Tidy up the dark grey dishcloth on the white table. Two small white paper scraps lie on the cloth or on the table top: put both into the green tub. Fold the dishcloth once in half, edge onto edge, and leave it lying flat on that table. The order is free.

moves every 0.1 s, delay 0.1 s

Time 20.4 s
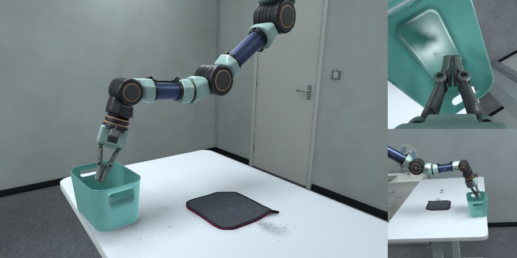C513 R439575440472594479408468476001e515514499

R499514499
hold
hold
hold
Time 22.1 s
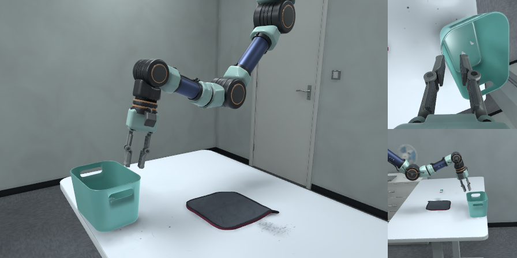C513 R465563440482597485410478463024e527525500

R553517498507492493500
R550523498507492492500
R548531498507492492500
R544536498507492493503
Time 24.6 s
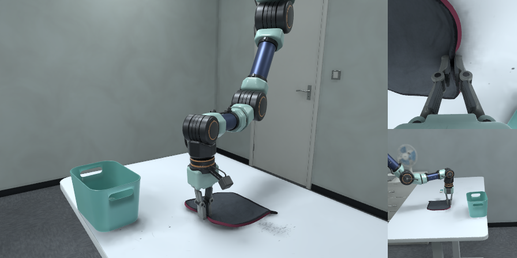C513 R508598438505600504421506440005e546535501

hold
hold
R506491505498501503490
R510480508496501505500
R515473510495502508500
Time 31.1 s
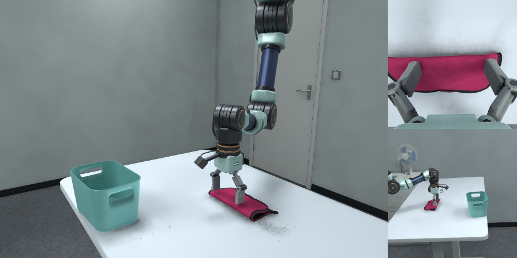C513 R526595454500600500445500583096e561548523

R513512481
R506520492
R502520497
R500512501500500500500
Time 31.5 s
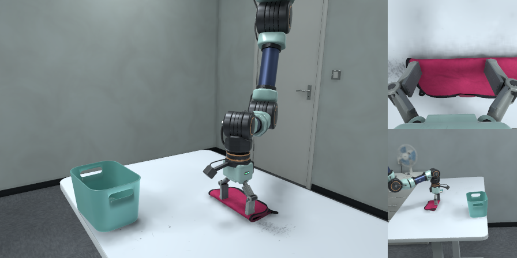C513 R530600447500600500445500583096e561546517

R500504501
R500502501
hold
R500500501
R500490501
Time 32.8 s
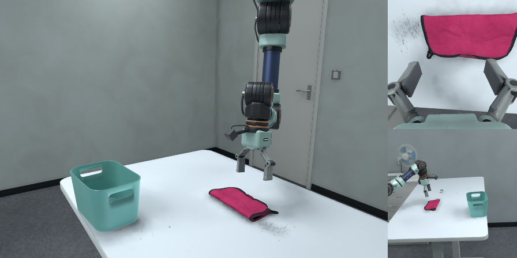C513 R544579456494598483444511582096e569550532

hold
hold
hold
hold
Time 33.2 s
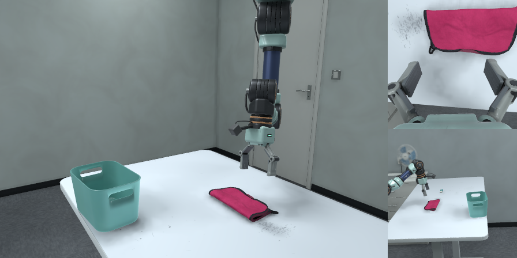C513 R546577457494598481444513582096e570551536

hold
hold
hold
hold
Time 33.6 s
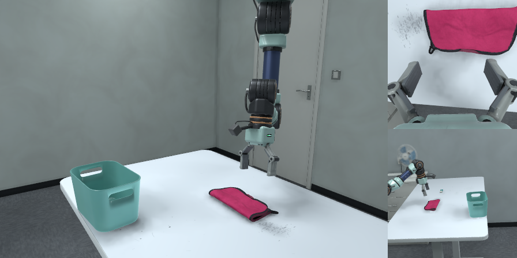C513 R546577457494598481444513582096e570550536

hold
hold
hold
hold
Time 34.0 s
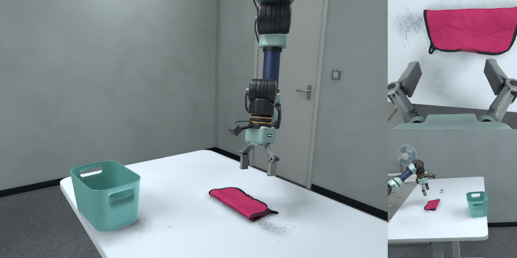C513 R546577457494598481444513582096e570550536

done
